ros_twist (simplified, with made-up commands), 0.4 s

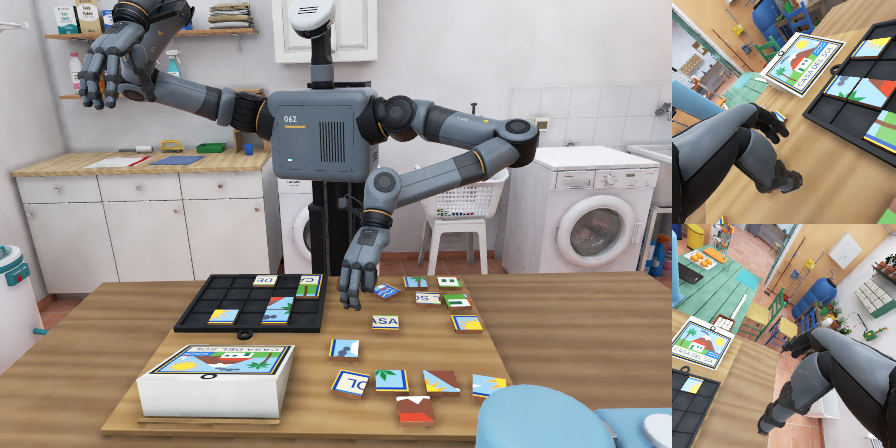R 562 -200 453, 0 0 -100, 100 0 0, 96, tips 17 -13 122, 29 106 123, 6 107 125, -18 107 121. L 490 209 65, 1 0 -100, -99 10 -1, 57, tips 17 -10 123, 27 -83 124, 6 -83 125, -13 -40 66. Base. Camera 1251 410 497, -90 -29 -34, -29 96 -3

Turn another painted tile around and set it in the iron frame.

right_twist: {linear: {x: 0.000, y: 0.000, z: 0.000}, angular: {x: 0.00, y: 0.00, z: 0.00}}
right_gripper: {position: 0.096}
right_thumb: {thumb_x: 0.000, thumb_y: 0.000, thumb_z: 0.000}
right_index: {index_x: 0.000, index_y: 0.000, index_z: 0.000}
right_middle: {middle_x: 0.000, middle_y: 0.000, middle_z: 0.000}
right_ring: {ring_x: 0.000, ring_y: 0.000, ring_z: 0.000}
left_twist: {linear: {x: 0.039, y: 0.124, z: -0.022}, angular: {x: 0.00, y: -0.01, z: 0.61}}
left_gripper: {position: 0.057}
left_thumb: {thumb_x: 0.000, thumb_y: 0.000, thumb_z: 0.000}
left_index: {index_x: 0.000, index_y: 0.000, index_z: 0.000}
left_middle: {middle_x: 0.000, middle_y: 0.000, middle_z: 0.000}
left_ring: {ring_x: 0.000, ring_y: 0.000, ring_z: 0.000}
cmd_vel: {linear: {x: 0.000, y: 0.000}, angular: {z: 0.000}}
